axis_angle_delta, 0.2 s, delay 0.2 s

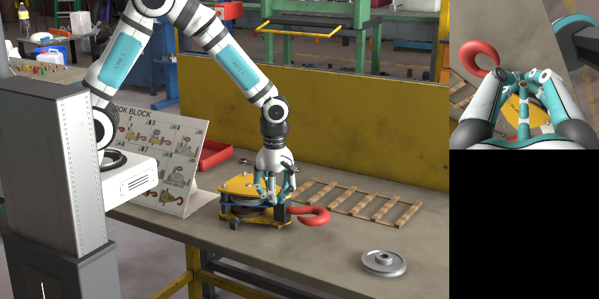R 355 -346 126, 0 1 -100, -8 100 1, 14, tips 0 -17 146, 14 -5 145, 8 12 145, -9 12 145, -15 -6 146. Base. Camera -907 -1144 833, 74 57 -35, 59 -80 -4

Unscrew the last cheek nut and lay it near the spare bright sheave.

position: -1.4 -10.3 -3.6; rotation: -0.01 0.01 -1.00 25.8; gripper: 0.0; thumb: 0.0 1.3 -0.7; index: -1.8 0.2 -1.1; middle: -0.6 -1.0 -0.6; ring: 0.8 -1.1 -0.7; little: 1.7 0.2 -0.9
base: 0.0 0.0 0.0
